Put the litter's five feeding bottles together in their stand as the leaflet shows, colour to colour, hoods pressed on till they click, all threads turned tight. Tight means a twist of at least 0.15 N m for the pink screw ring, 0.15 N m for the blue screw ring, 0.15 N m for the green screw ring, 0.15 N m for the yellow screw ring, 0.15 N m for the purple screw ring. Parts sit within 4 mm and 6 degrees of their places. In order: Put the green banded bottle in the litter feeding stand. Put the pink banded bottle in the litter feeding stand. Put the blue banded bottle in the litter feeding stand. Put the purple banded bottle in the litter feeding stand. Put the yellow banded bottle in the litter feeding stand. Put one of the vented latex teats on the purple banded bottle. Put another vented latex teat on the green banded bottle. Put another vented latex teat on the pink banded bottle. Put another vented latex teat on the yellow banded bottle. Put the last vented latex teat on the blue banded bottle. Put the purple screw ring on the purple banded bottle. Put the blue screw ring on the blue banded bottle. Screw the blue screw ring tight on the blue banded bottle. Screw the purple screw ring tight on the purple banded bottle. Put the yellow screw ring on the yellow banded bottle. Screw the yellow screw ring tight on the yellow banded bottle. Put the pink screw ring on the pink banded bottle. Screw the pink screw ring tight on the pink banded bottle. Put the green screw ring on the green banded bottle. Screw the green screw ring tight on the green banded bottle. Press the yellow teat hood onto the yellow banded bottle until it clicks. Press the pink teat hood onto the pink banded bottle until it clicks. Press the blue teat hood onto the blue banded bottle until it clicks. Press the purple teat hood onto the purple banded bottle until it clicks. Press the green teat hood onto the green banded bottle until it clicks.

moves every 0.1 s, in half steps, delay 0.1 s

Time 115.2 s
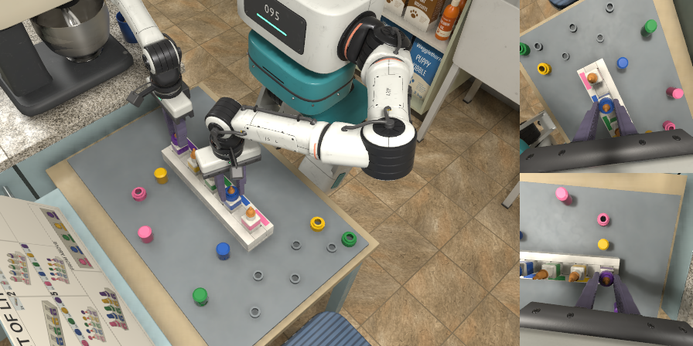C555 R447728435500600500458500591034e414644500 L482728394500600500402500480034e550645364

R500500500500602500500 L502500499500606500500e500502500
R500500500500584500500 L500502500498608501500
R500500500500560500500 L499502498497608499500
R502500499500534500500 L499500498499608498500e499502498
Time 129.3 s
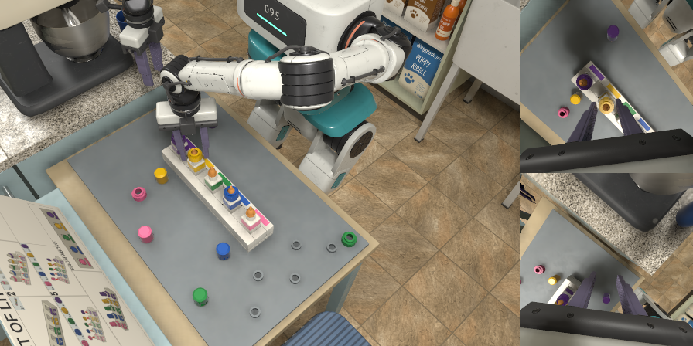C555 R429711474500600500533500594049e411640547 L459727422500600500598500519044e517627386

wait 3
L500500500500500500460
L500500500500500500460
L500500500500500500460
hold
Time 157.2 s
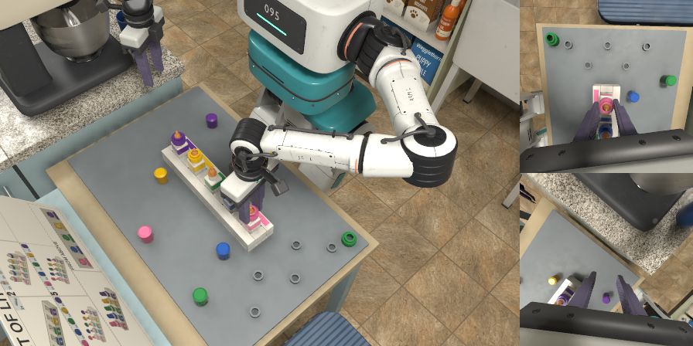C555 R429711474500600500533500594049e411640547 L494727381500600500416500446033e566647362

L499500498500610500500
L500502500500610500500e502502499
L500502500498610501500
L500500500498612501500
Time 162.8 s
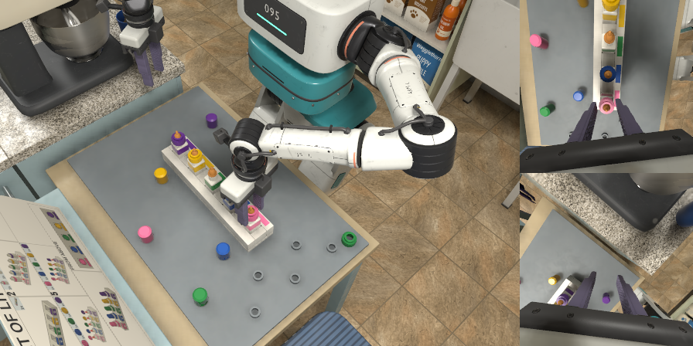C555 R429711474500600500533500594049e411640547 L494727381500600500563500578038e564642363

L500500500500500500462
hold
L500500500500504500500
L500500500500524500500
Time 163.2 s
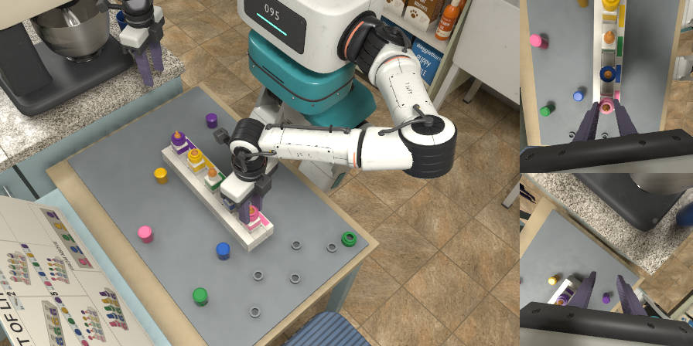C555 R429711474500600500533500594049e411640547 L494727381500600500564500577034e564642363

L500500500500546500500
L500500500500574500500
L500500500500596500500e502502499
L500500500500604500500
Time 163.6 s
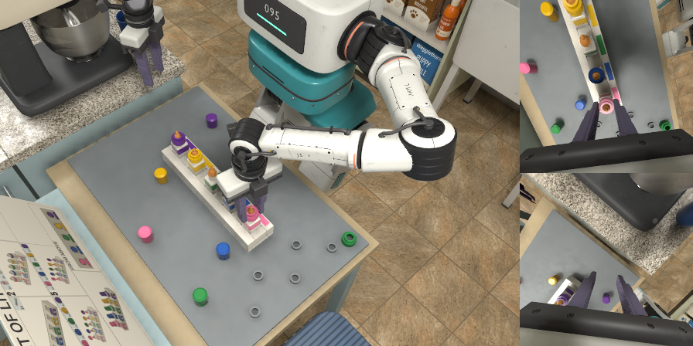C555 R429711474500600500533500594049e411639547 L494727381500600500594500535034e565643363

L500500500500606500500
L500502500500606500500e502504499
L500502500500606500500
L500500500500608500500
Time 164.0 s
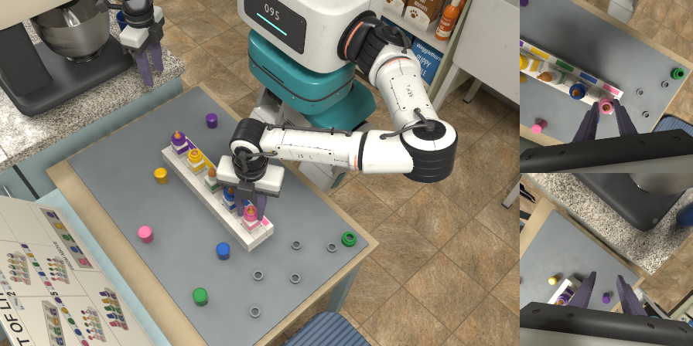C555 R429711474500600500533500594049e411639547 L494727381500600500590500457034e565644363

L502500499500608500500e500504500
L502500499500606500500
L500500500500606500500
L500502500499606498500e497502499
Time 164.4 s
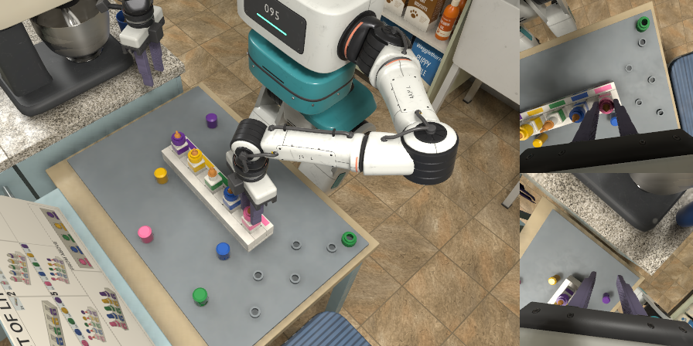C555 R429711474500600500533500594049e411640547 L494727381499600500531500405034e566646363

L500502500499606498500
L502500499500608500500
L502500499500608500500e502504499
L501500497500606500500
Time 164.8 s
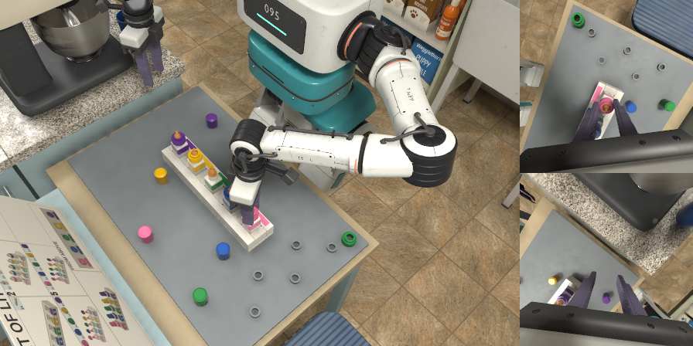C555 R429711474500600500533500594049e411639547 L494727381500600500453500412034e566647363

L499500498500606500500
L499502498500606500500e500500500
L500502500498608501500
L500500500498608501500
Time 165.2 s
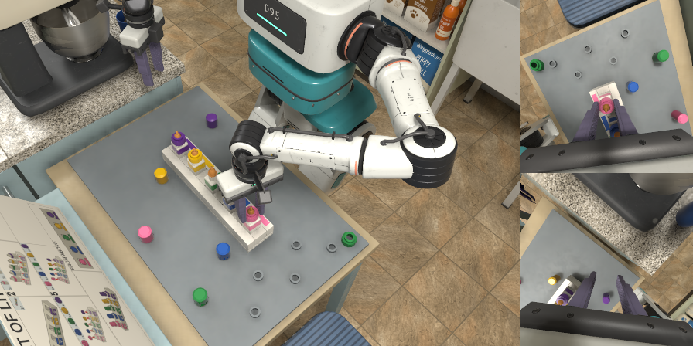C555 R429711474500600500533500594049e411640547 L494728381500600501404500473034e566647362

L499500498498606501500
L499500498500606500500e502500499
L499500498500606500500
L500500500500608500500
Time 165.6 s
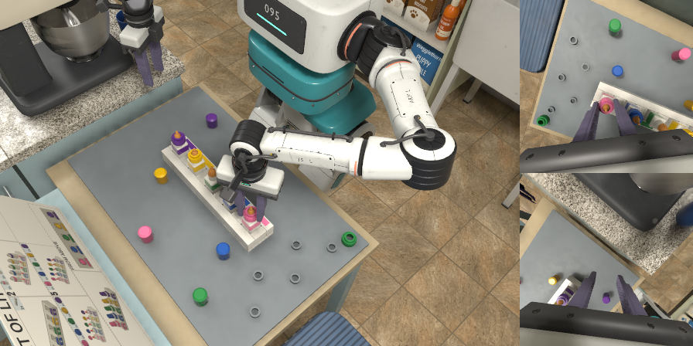C555 R429711474500600500533500594049e411639547 L494728381500600500419500559034e566648362

L500500500500604500500e502504499
L500502500500584500500
L500500500500560500500
L500500500500534500500
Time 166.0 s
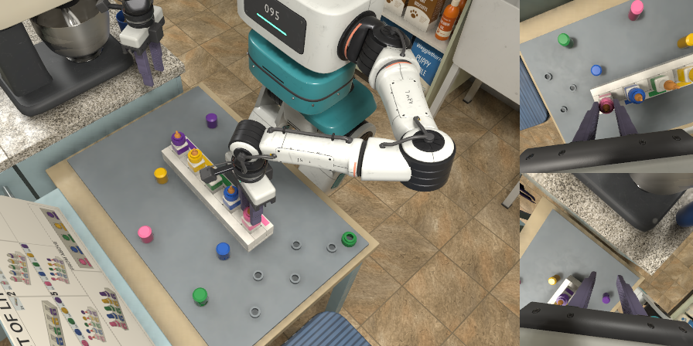C555 R429711474500600500533500594049e411640547 L494728381500600500459500591034e566650362

hold
L500500500500506500500
hold
hold
L500500500500504500518
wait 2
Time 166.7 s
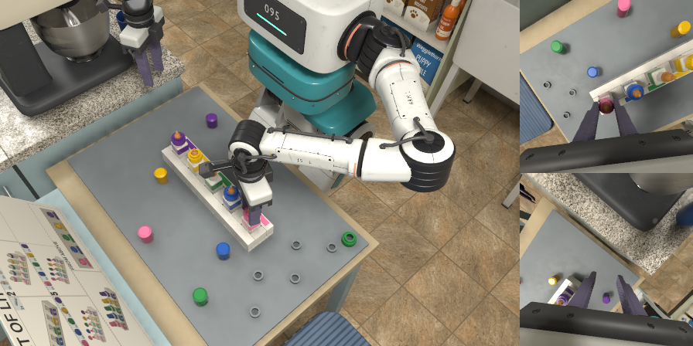C555 R429711474500600500533500594049e411640547 L494728381500600500463500593034e566650362

hold
hold
hold
L500496500
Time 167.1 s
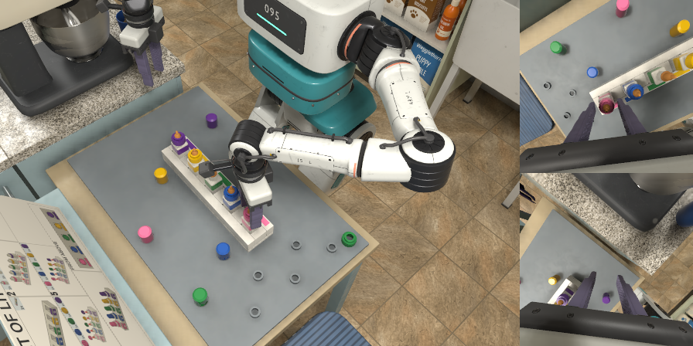C555 R429711474500600500533500594049e411640547 L494728381500600500464500593052e566650362

L500474500e505484502
L504450500500498500500e509474505
L520434499500490500500
L538434497500480500500
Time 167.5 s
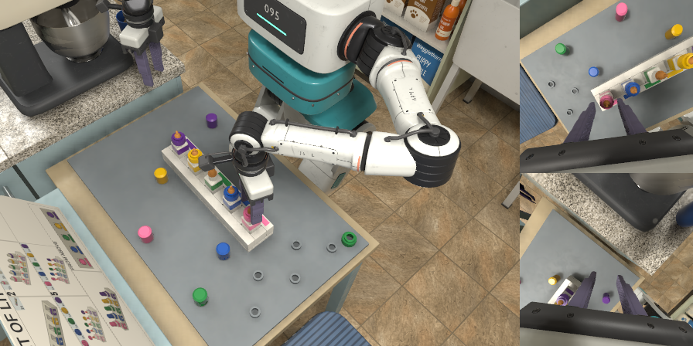C555 R429711474500600500533500594049e411640547 L495718381500600500462500592052e568646363

L566464494500470500500
L589498495500466500500
L598524492499466498500
L597536493501466497500
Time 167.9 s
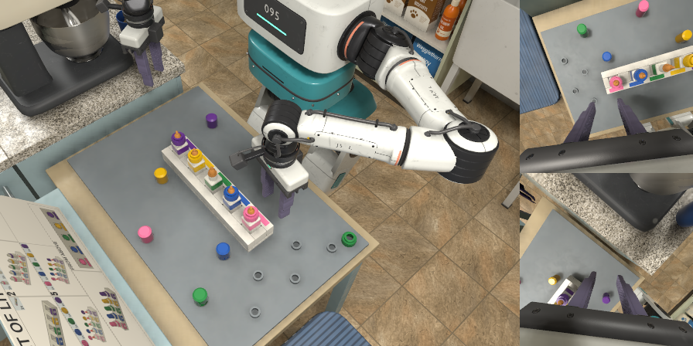C555 R429711474500600500533500594049e411640547 L513716379499600500441500581052e587649366

L590546494501466497500
L589552495501466497500
L586554494500466500500
L584554495500466500500
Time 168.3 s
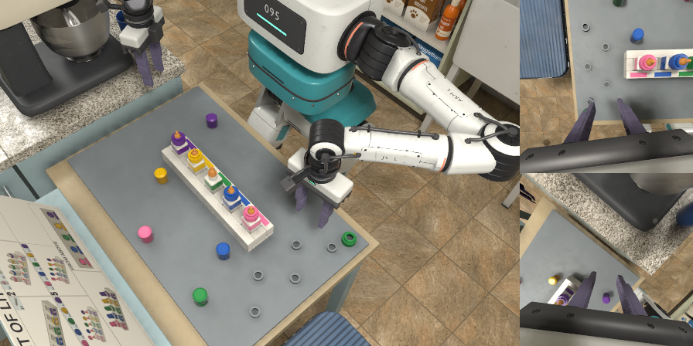C555 R429711474500600500533500594049e411640547 L532726377499600500422499563052e608659376

L586554494499466498500
L583552493499466498500e572536574
L572544496499466498500
L554534496500470500500
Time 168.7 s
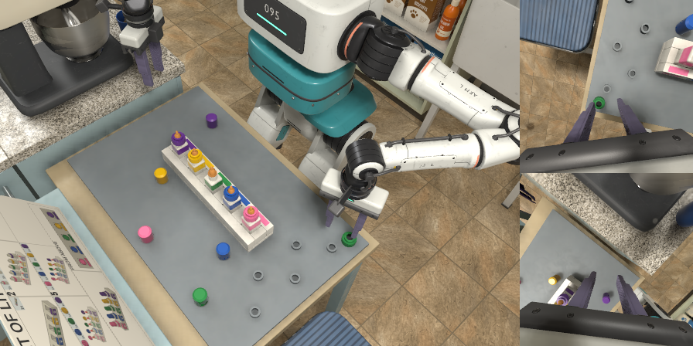C555 R429711474500600500533500594049e411639547 L549737376499600500408499540052e624667391

L530520498501482497500
L511506499
hold
L500498500500500500500
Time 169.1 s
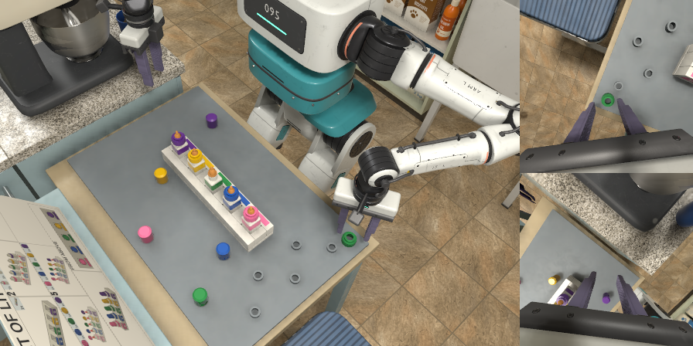C555 R429711474500600500533500594049e411639547 L554740376500600500405500533052e626668394

L498500501
L496512500
L493524499
L496532500
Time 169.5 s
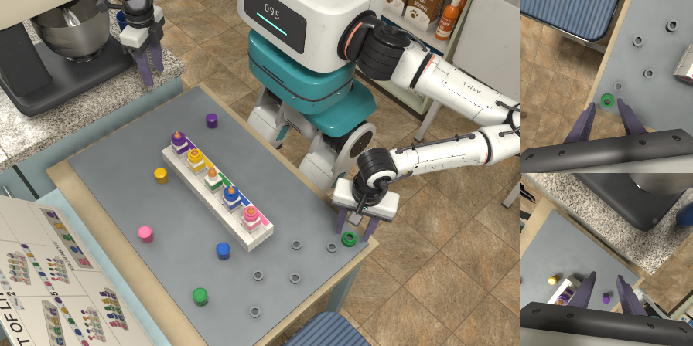C555 R429711474500600500533500594049e411639547 L553743376500600500405500533052e625667393

L498534501
L500528500
L500520500
L500512500
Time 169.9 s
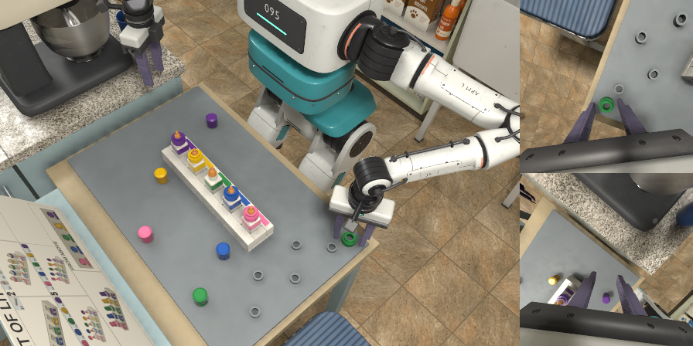C555 R429711474500600500533500594049e411639547 L553749376500600500405500533052e624666392

hold
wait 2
L500498500500500500460
L500498500500500500460
L500500500500500500460
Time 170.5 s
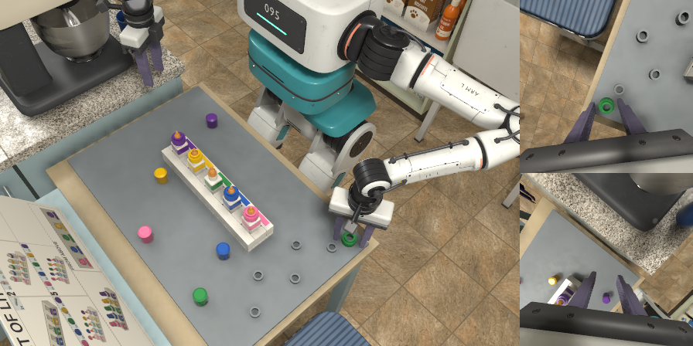C555 R429711474500600500533500594049e411639547 L553749376500600500405500533052e624666392

hold
L500500500500500500460
L500500500500500500490
L498486501500496500490
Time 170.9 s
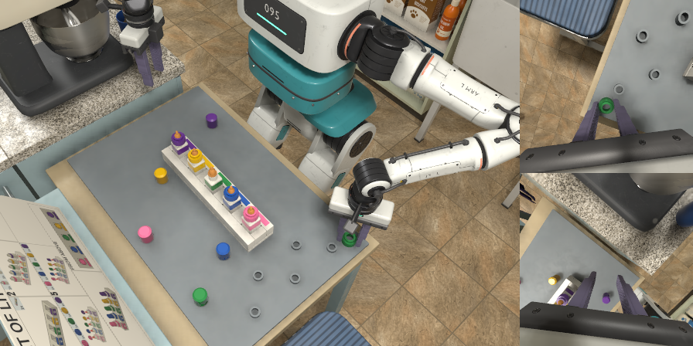C555 R429711474500600500533500594049e411639547 L553749376500600500405500533034e624666392

L496458502500490500490
L483438506500480500500e498508496
L461432515500470500500
L440436523500464500500
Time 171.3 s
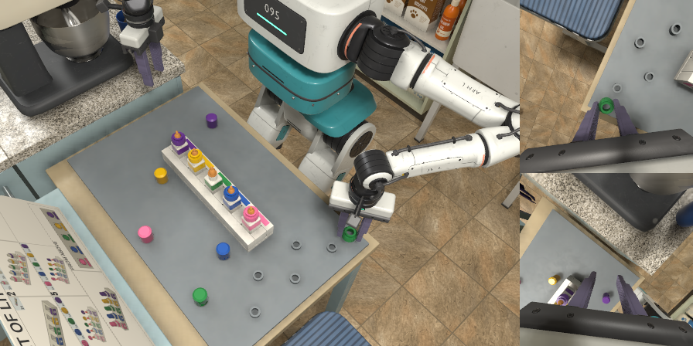C555 R429711474500600500533500594049e411640547 L550739377500600500402500522034e623666390

L427446529502462499500
L421452530502462499500
L419454531500462500500
L419454531501462502500
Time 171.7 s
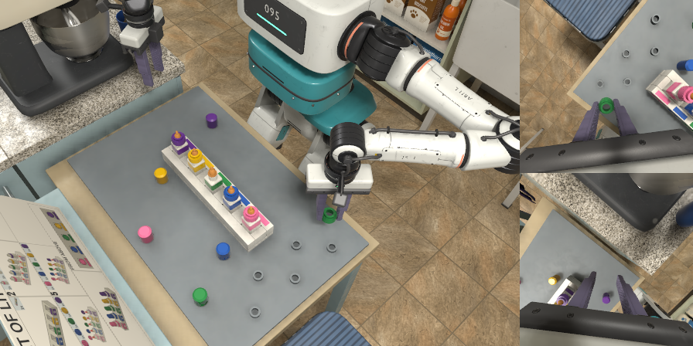C555 R429711474500600500533500594049e411640547 L534727383501600500400501493034e606658374

L419454531501462502500e410448453
L417456531501462502500
L417460531500462500500
L414468533501462502500
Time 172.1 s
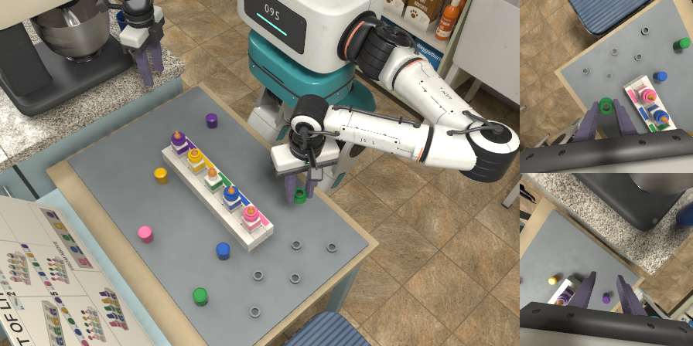C555 R429711474500600500533500594049e411639547 L514717391501600499407500462034e584647366

L412478534501460502500
L412488534501460502500e394464496
L408496534501462502500e399466503
L408498534501462502500
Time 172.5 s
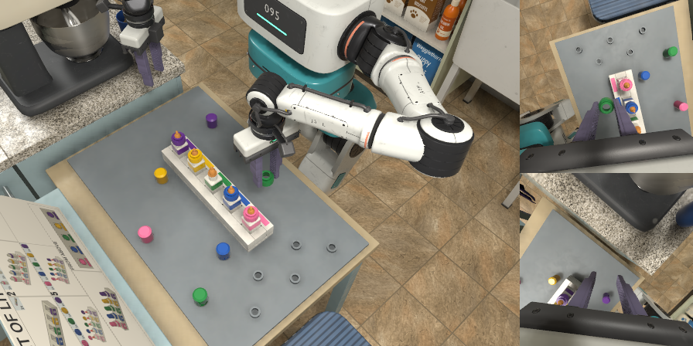C555 R429711474500600500533500594049e411639547 L494713399500600500423500437034e561639364

L410500535501462502500
L409504533499462503500
L411510532499462503500
L431526527501470502500e428504522
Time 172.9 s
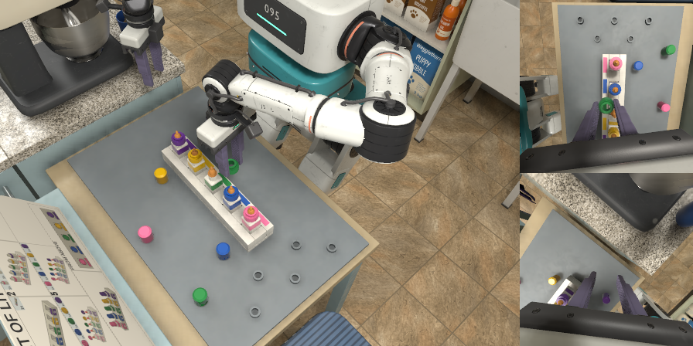C555 R429711474500600500533500594049e411640547 L475714406500600500444500417034e539636369

L464550513501482502500e459512511
L490550503501492502500
L501530497
L501512497
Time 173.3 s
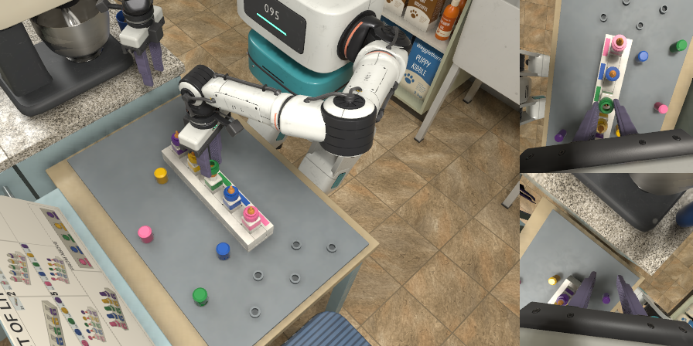C555 R429711474500600500533500594049e411639547 L470722408500600501451501413034e533639370

hold
hold
hold
L502502499
L502504499
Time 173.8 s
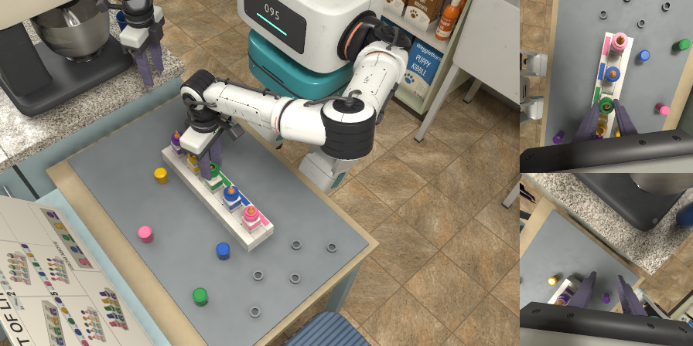C555 R429711474500600500533500594049e411639547 L470723408500600500451500413034e533640370

L500506500
L500506500
L500506500
L500508500
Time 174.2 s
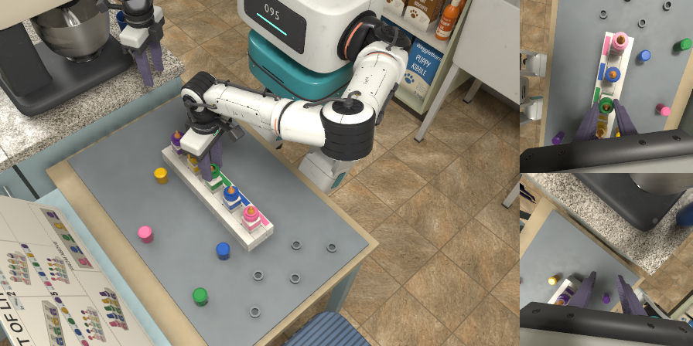C555 R429711474500600500533500594049e411639547 L470725408500600501451500413034e533640370

L500510500
L500512500498504501500
L500508500498526501500
L500506500500552500500
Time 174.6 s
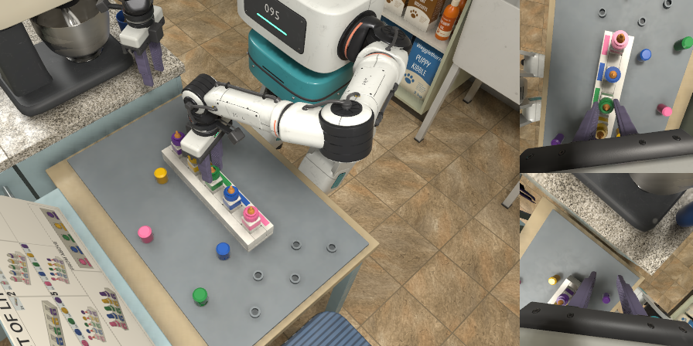C555 R429711475500600500533500594049e411639547 L470726408500600500440500420034e533641370

L500506500500580500500
L500506500500602500500e499510498
L500506500500610500500
L500506500500612500500
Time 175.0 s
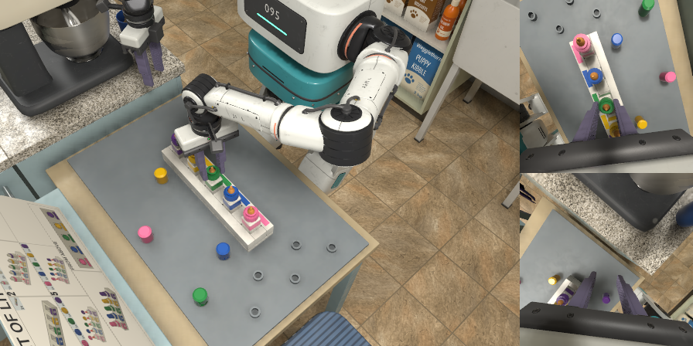C555 R429711474500600500533500594049e411640547 L470726408500600500404500472034e533643369

L500506500500612500500e501510497
L500506500500612500500
L500506500500612500500
L500506500500612500500e503510496
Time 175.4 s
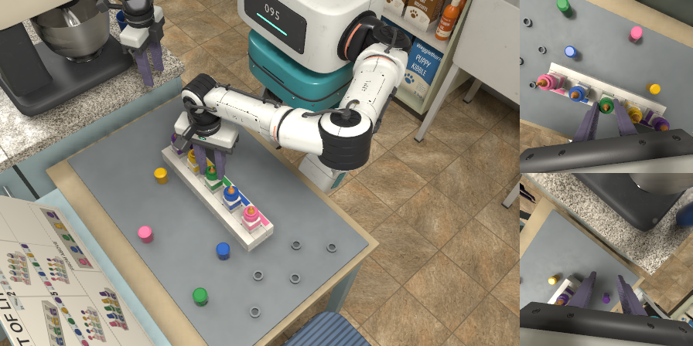C555 R429711474500600500533500594049e411640547 L470726408500600500415500552034e533646369

L500506500501612502500
L500506500500612500500
L500506500500612500500e503510496
L500506500502608499500
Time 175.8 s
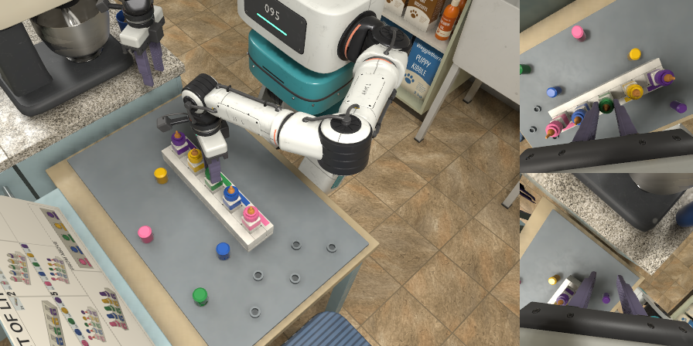C555 R429711474500600500533500594049e411639547 L470727408500600500481500598034e533648368

L500506500502592499500
L500506500500570500500e500502500
L500506500500538500500
L500506500500514500500
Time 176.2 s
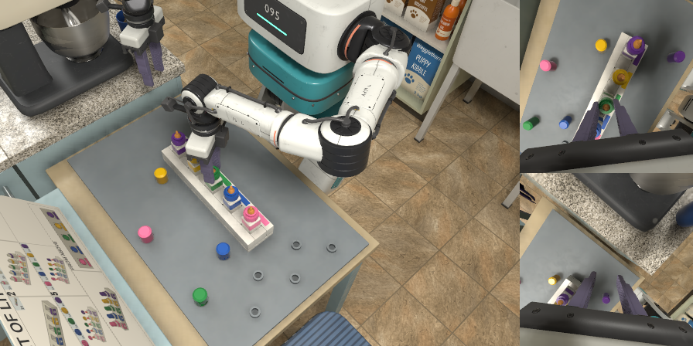C555 R429711475500600500533500594049e411640547 L470727408500600500532500595034e533648368

hold
hold
L500506500500500500510
hold
hold
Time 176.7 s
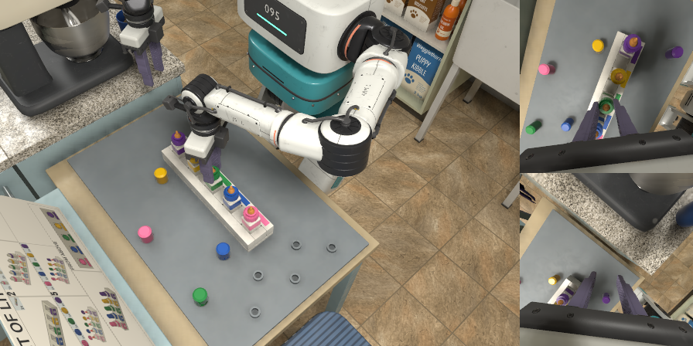C555 R429711474500600500533500594049e411640547 L470727408500600500533500594044e533648368

L500502500
L500498500501494502500
L500498500501466502500
L500500500500434500500
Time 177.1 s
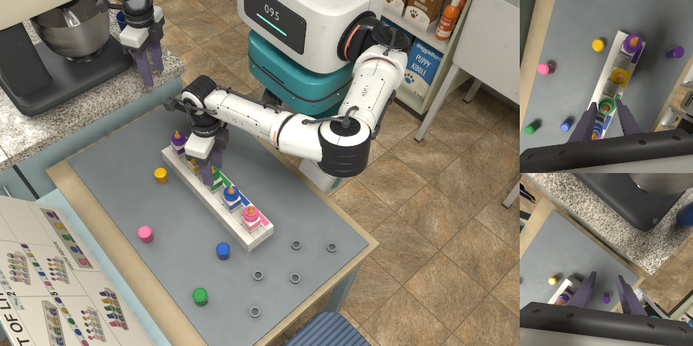C555 R429711474500600500533500594049e411640547 L470727408500600500523500597044e533649368

L500500500500410500500e500494500
L500498500500396500500
L500498500500390500500e499488503
L500500500500388500500
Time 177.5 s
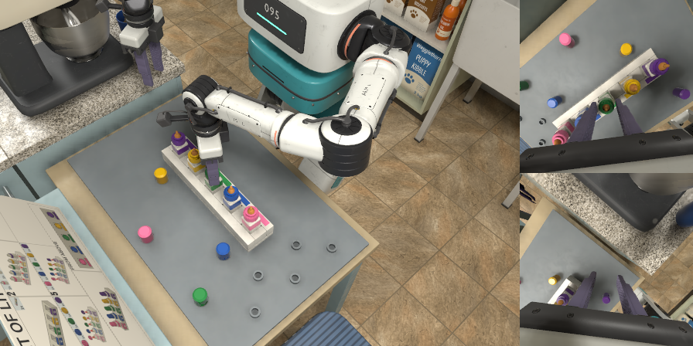C555 R429711474500600500533500594049e411639547 L470727408500600500460500592044e533647368

L500498500500390500500e501490502
L500498500500390500500
L500498500500390500500e499488503
L500500500500390500500
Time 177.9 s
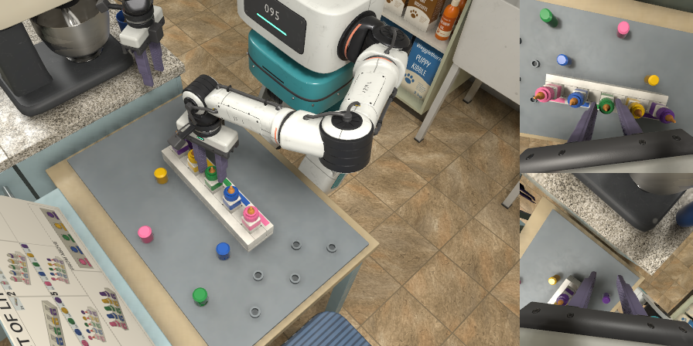C555 R429711474500600500533500594049e411639547 L470727408500600500405500532044e533645369

L501500502500390500500e499488503
L501500502502390499500
L500498500502390499500e498484505
L500500500499388498500
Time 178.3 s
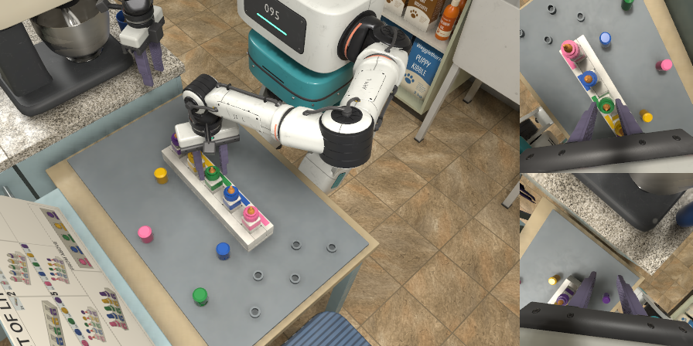C555 R429711474500600500533500594049e411640547 L470727408500600500413500451044e533642370

L500498500499388498500
L500500500500390500500e501490502
L499500498500390500500
L500500500500390500500e498484505
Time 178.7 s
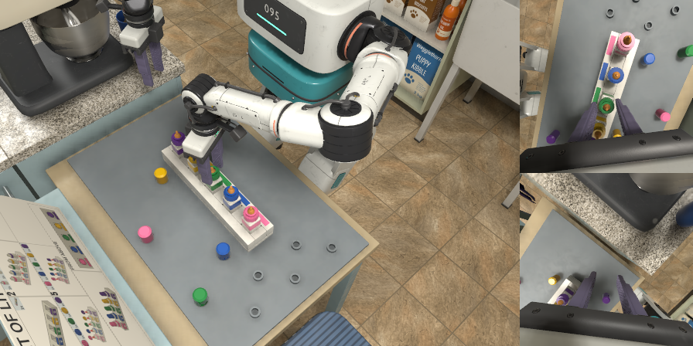C555 R429711474500600500533500594049e411639547 L470726408500600500478500402044e533640370

L500500500500390500500
L500500500500390500500e498486505
L500500500500390500500
L500500500500390500500e499482507
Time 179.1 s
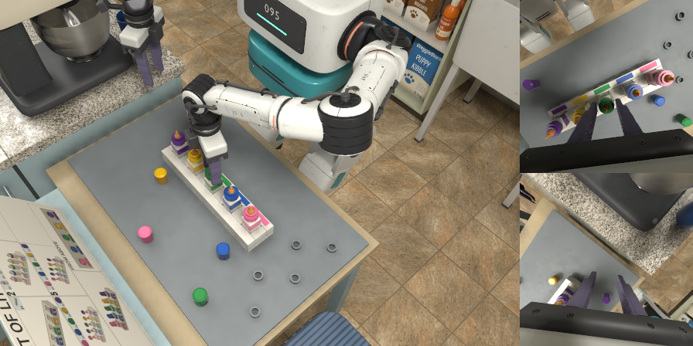C555 R429711474500600500533500594049e411640547 L470726408500600500565500424044e532637372

L500500500500390500500
L500500500500392500500e497480508
L500500500500402500500
L500500500500418500500
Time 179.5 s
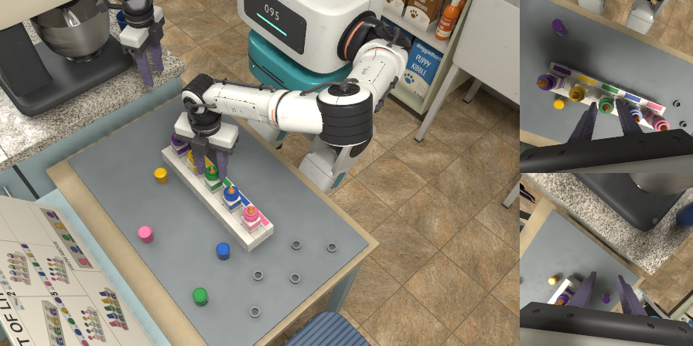C555 R429711474500600500533500594049e411639547 L470727408500600500599500485044e531633373

L500500500500450500500
hold
hold
L500500500
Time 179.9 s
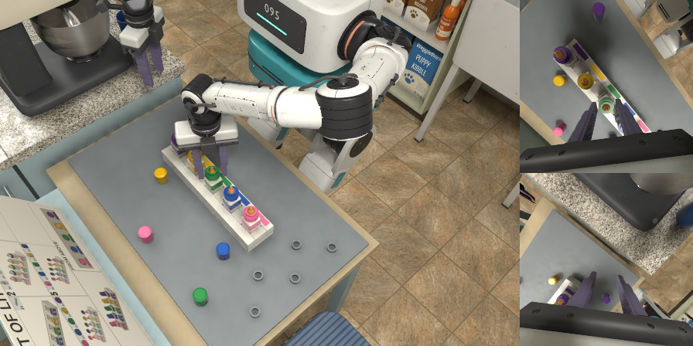C555 R429711474500600500533500594049e411639547 L470726408500600500599500516044e531632374

L500500500500500500460
L500500500500500500460
L500500500500500500460
hold
L500500500500500500490
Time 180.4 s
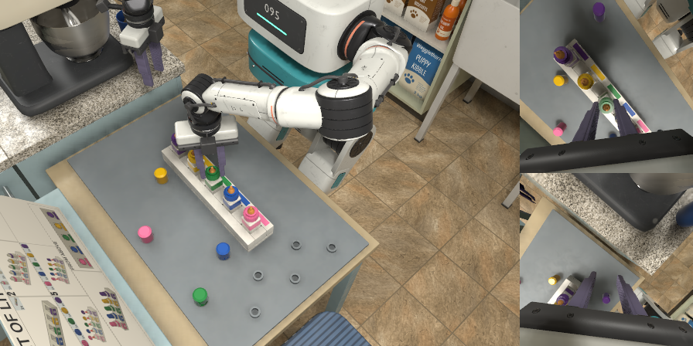C555 R429711474500600500533500594049e411639547 L470726408500600500599500516034e531632374

L500500500500500500490
L500500500500506500490
L500500500500536500500
L500500500501568502500e505508496
L500502500501590502500
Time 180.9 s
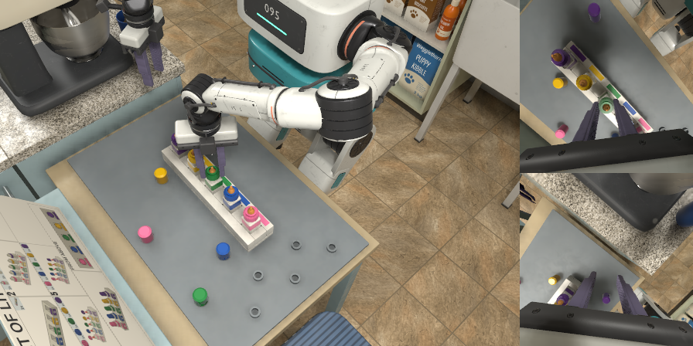C555 R429711474500600500533500594049e411640547 L470726408500600500600500497034e532633373

L500500500500604500500
L500500500500610500500e503518492
L500502500500610500500
L500502500500610500500e500512496
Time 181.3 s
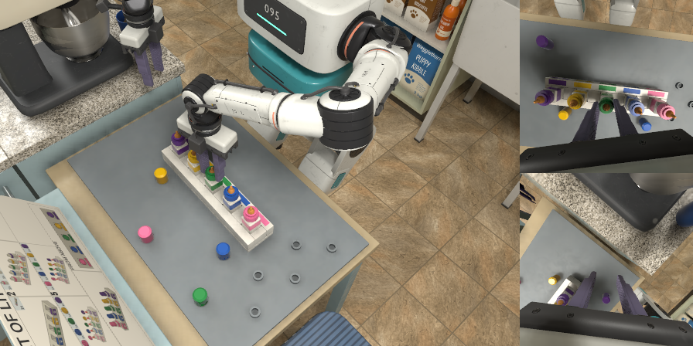C555 R429711474500600500533500594049e411640547 L470726408500600500569500428034e532637371

L500502500500610500500
L500502500500610500500
L501502502500610500500e499510498
L501502502500610500500
